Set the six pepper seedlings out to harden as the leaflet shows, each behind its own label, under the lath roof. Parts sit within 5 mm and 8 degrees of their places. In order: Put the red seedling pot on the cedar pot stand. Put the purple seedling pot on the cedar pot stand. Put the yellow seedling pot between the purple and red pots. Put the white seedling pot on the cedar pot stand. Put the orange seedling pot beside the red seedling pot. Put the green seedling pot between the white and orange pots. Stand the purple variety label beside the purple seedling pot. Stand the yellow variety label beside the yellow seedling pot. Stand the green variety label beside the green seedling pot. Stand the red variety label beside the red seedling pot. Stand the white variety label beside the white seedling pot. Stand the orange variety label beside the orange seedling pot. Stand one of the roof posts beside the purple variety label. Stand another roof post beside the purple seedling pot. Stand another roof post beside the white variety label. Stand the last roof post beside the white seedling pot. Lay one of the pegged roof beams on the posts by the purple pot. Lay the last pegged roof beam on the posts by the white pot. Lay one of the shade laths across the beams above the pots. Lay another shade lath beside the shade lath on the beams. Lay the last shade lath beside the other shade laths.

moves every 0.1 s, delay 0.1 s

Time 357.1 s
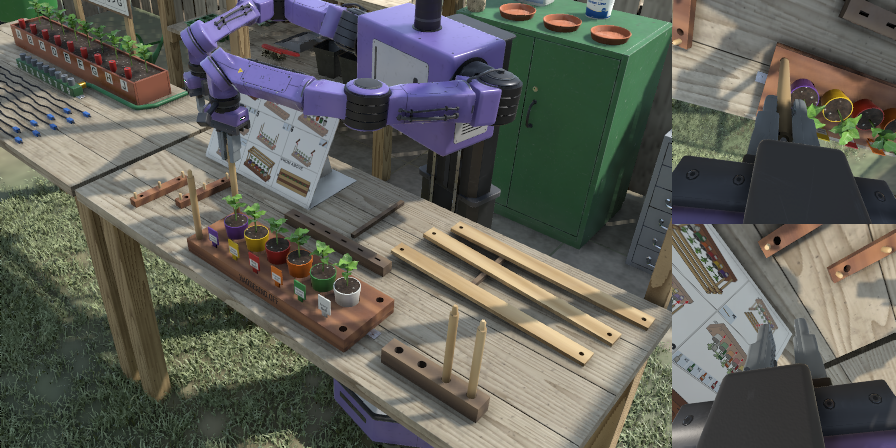C535 R412705662500600500410500456022e456650734 L436698599500600500583500444015e513647565

hold
L500501499
L499502498
L499504498
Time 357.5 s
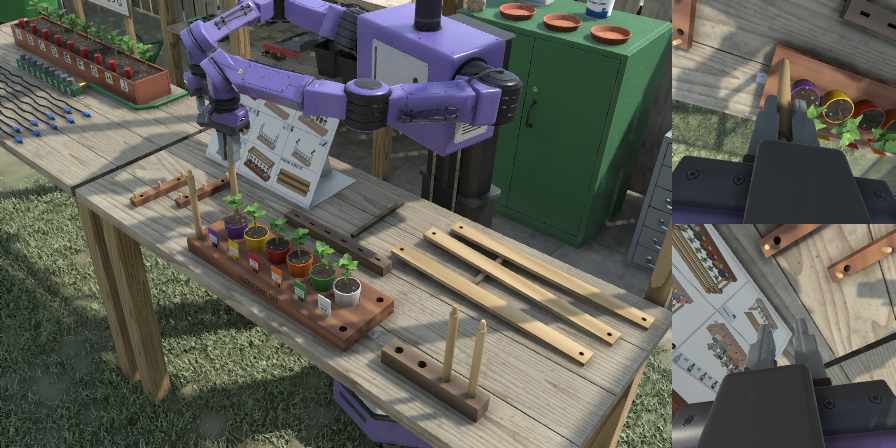C535 R412705663500600500410500456022e456650734 L436699599500600500583500444015e513647565

L499505499
L500507500
L500507500
L501508500
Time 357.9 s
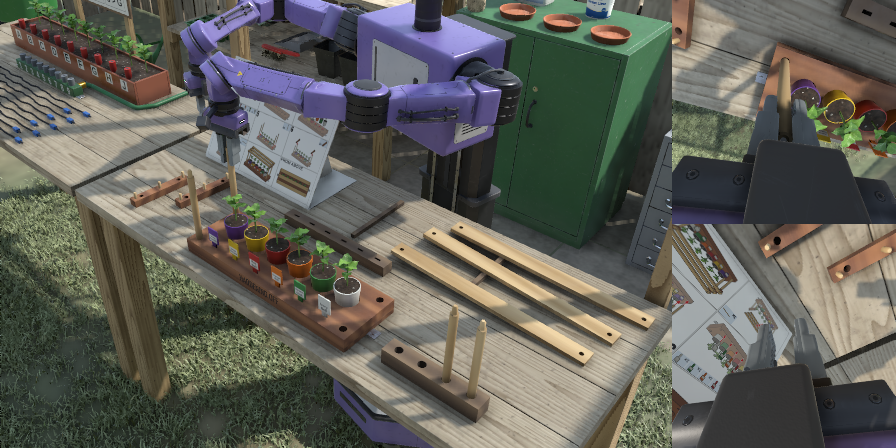C535 R412705663500600500410500456022e456650734 L435700598500600500583500444015e512648565

L500507500
L500508500
L500507500
L501507500
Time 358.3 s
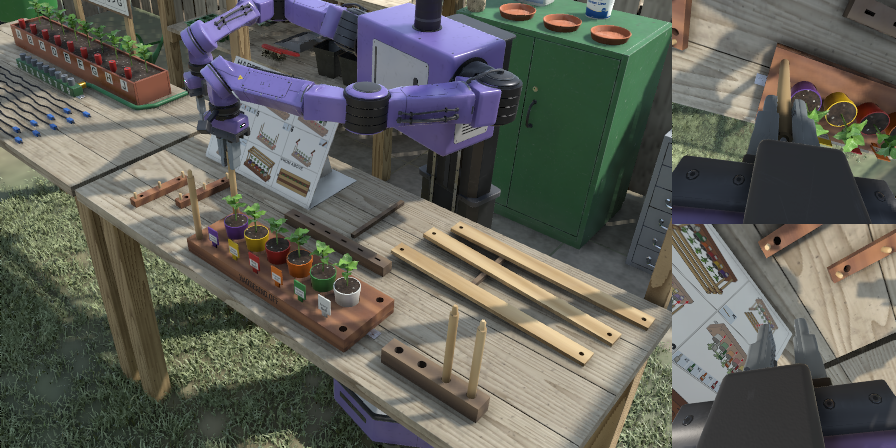C535 R412705662500600500410500456022e456650734 L435703598500600500583500444015e512649565

L501507500
L500507500
L500508500
L500506500
